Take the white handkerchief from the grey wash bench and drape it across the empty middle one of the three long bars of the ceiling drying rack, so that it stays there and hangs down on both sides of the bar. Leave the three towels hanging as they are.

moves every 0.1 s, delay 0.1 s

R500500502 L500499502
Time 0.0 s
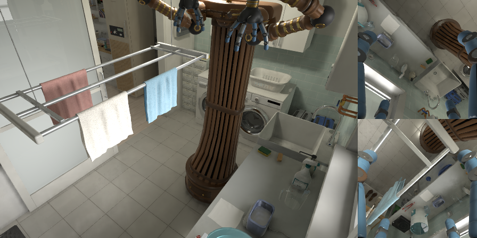C534 R520582645500600500579500438196t500390679i609500679m500609679r391500679e444545708 L594586563500600500421500561196t500610679i610500679m500390679r390500679e691555572

Li503500499r497500499
Li513500495r487500495
R499499503 Li523500489r477500489
Li529500483r471500483
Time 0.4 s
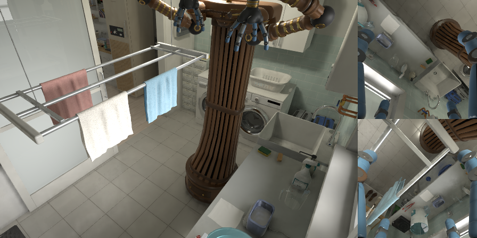C534 R520582645500600500579500438196t500390679i609500679m500609679r391500679e444545708 L594586563500600500421500561196t500610679i622500674m500390679r378500674e691555572

Li523500484r477500484
Li513500490r487500490
Li506500495r494500495
Li505500496r495500496
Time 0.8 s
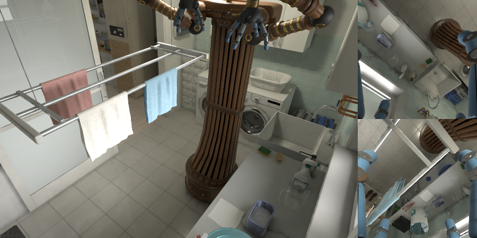C534 R520582645500600500579500438196t500390679i609500679m500609679r391500679e444545708 L594586563500600500421500561196t500610679i643500660m500390679r357500660e691555572

Li503500497m500501500r497500497
R498499501 L499503502t500494500i501500499m500506500r499500499
R494499499 L499509500500501500500t500488500m500512500
R488498494 L498519495500503500500t500488500m500512500
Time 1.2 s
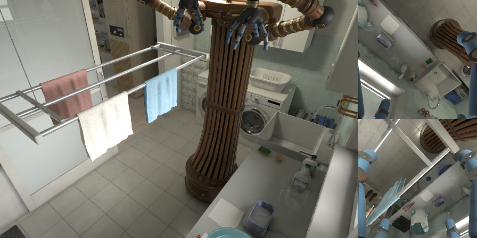C534 R519582645500600500579500438196t500390679i609500679m500609679r391500679e444545708 L594587563500600500421500562192t500606679i644500659m500394679r356500659e691555572

R481496489 L497529491500504500500t500491500m500511500e502505499
R476495484 L496538487500505500500t500494500m500511500e504505500
R472495483 L496544485499505500500t500495500m500511500e502518493
R470495483 L496548484499506501500t500495500m500511500e501529488
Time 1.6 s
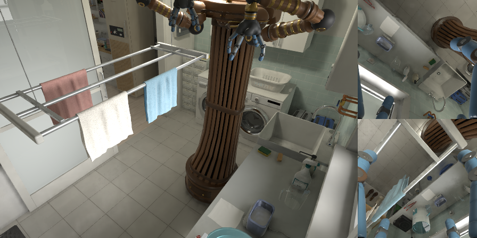C534 R509580637501600501579500439196t500390679i609500679m500609679r391500679e442549707 L593605556501600501426500567162t500593679i644500659m500411679r356500659e692561570

R470494483 L496549484499506501500t500493500m500511500
R469493485e497506499 L497549484499506500500t500492500m500511500
R468494489e497505501 L497549484499506500500t500492500m500512500
R466493494e499497510 L496549485499507501500t500492500m500512500
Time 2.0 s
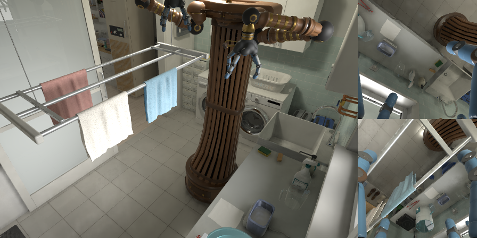C534 R495577630501600501579500439196t500390679i609500679m500609679r391500679e441552707 L591627548501600501433500574139t500583679i644500659m500425679r356500659e692575565

R464492499e501490519 L496549485499507501500t500492500m500512500
R465492506e499495519 L496548485499506500500t500492500m500512500
R466492512e495503516 L496548485499506500500t500492500m500512500
R467492516e494506517 L495549484499506501500t500492500m500512500
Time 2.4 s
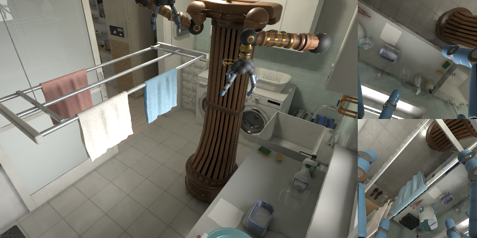C534 R480574631501600500579500439196t500390679i609500679m500609679r391500679e440550715 L589649540500600501441499581115t500573679i644500659m500439679r356500659e691588562

R468493519e495503521 L495549483499506500500t500489500m500512500
R471494523e498498526 L496549483499506500500t500488500m500513500
R473494526e500495530 L497549483498506500500t500488500m500513500
R475494528e501495530 L497549483498506501500t500487500m500513500
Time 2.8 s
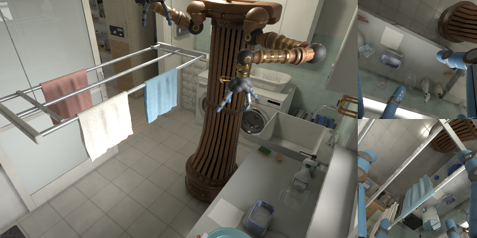C534 R466572639500600500579500439196t500390679i609500679m500609679r391500679e439550728 L587671532501600501449500586086t500560679i644500659m500454679r356500659e688601559

R476493529e502495529 L497548484499506501500t500487500m500513500
R476493528e504495529 L497548484499506500500t500487500m500511500
R475494527e505495528 L496549483499506500500t500487500m500506500
R474494527e505495526 L496549482499506501500t500487499m500504499
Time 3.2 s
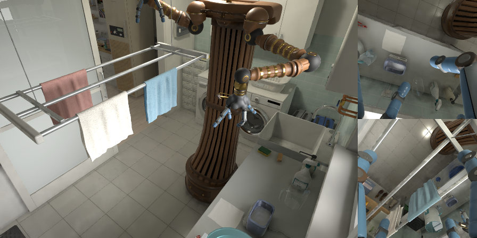C534 R455569651500600500579500439196t500390679i609500679m500609679r391500679e440547743 L585693524500600501457499590057t500543679i644500659m500467679r356500659e683613558

R474494527e506495526 L496549482499506501500t500493499
R475494527e508494526 L496549482498506500500t500494497i500500499m500512495r500500499
R476494528e508494523 L497549482498506500500t500498500i502500498m500501500r498500498
R476493528e508494521 L497549482499506500500t500497501r498500498
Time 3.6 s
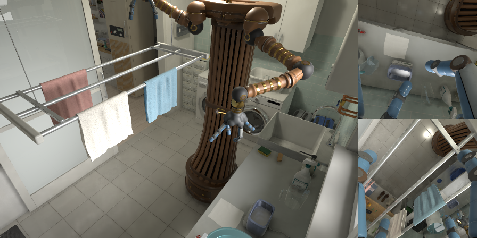C534 R445567661500600500579500439196t500390679i609500679m500609679r391500679e443546752 L583712517500600501465499594042t500534677i643500661m500473677r357500661e679621557

R476493528e509494520 L497549483499506501500
R475494527e510494519 L497549483498506501500t500499499i503500497m500502499
R475494527e510494517 L497549482498506500500t500493496i499500500m500512494r500500499
R477494525e509494514 L497549482499506500500t500499500i504500496m500499500r495500496
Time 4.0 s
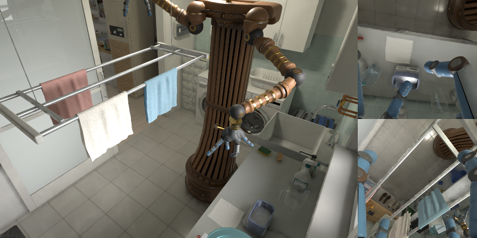C534 R433564674501600500579499439196t500390679i609500679m500609679r391500679e449543765 L581737508500600501475499597038t500531677i642500661m500474677r358500661e668635556

R480495523e508495511 L497549482499506501500i503500497r495500496
R485496518e506496507 L497549482499506501500i503500497r497500497
R490497512e503497503 L497549482498506500500i503500497r497500497
R495497507e501498500 L498546483498506500500i503500497
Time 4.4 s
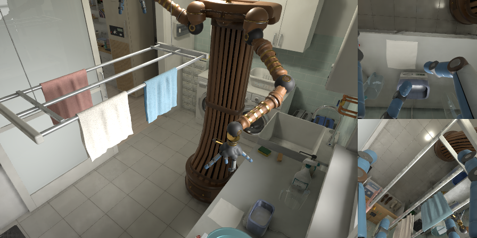C534 R425562682500600500579500438196t500390679i609500679m500609679r391500679e452541771 L579759500500600501484499599042t500531679i639500664m500470678r356500659e655646557

L498541485498505500500i507500494m500499501
L499531488498504501500
L500520492
L501510496499501500500i504500496
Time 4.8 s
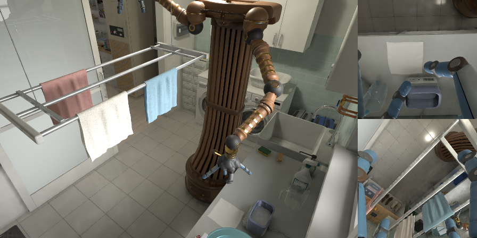C534 R424562682500600500579500438196t500390679i609500679m500609679r391500679e452540771 L578774494500600501491499600043t500531679i644500660m500469679r354500658e644653559

hold
Li503500497
hold
hold
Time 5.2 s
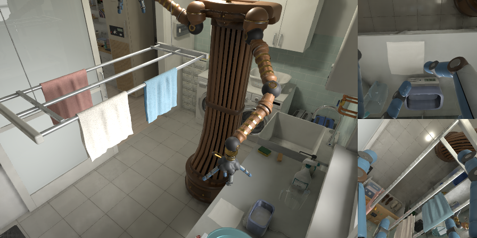C534 R424562682500600500579500438196t500390679i609500679m500609679r391500679e452540771 L578775494500600500491500600043t500531679i643500660m500469679r354500658e643653559

hold
R502500501
R503499502
hold
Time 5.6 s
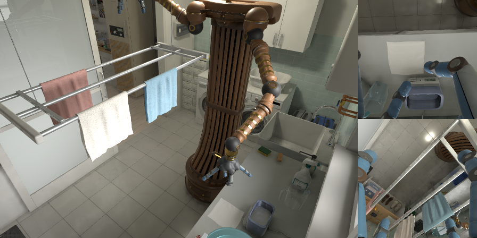C534 R425562682500600500579500438196t500390679i609500679m500609679r391500679e452541771 L578775494500600500491500600043t500531679i644500660m500469679r354500658e643653559

hold
hold
L501498501
L501499501
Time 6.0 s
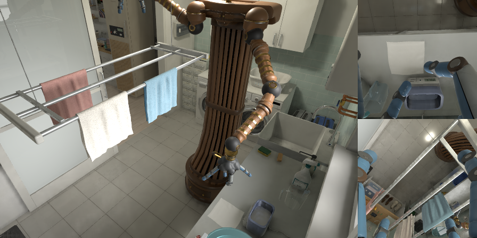C534 R425562683500600500579500438196t500390679i609500679m500609679r391500679e452540771 L578774494500600500491500600043t500531679i644500660m500469679r354500658e643653559

R501503501e498503496 L501502501e495505500
R502508501e498509496 L501508501e495510500
R502513501e498515496 L501513501e495516500
R502518501e498519496 L501517501e495520500
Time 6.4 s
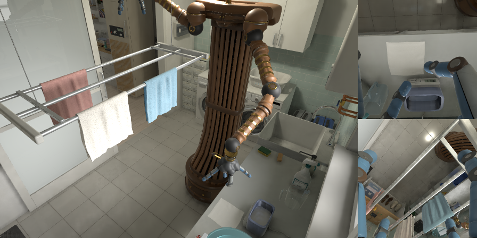C534 R425565682500600500579500438196t500390679i609500679m500609679r391500679e452544771 L578778494500600500491500600043t500531679i644500660m500469679r354500658e643657559

R501522501e497522496 L501522501e494523501
R501526501e496525498 L501526501e491525501
R502524501e497524497 L501524501e492523501
R502522502e497522497 L501521501e494522500
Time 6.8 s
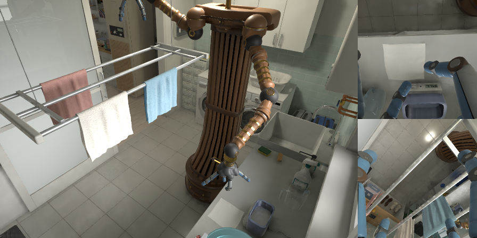C534 R425576682500600500579500438196t500390679i609500679m500609679r391500679e452554772 L578789494500600500491500600043t500531679i644500660m500469679r354500658e642667560

R502518502e498520496 L501518501e496521500
R502518501e498520495 L501518501e496521500
R502519501e498521495 L501519500e495521500
R501521501e497522496 L501521501e495522500
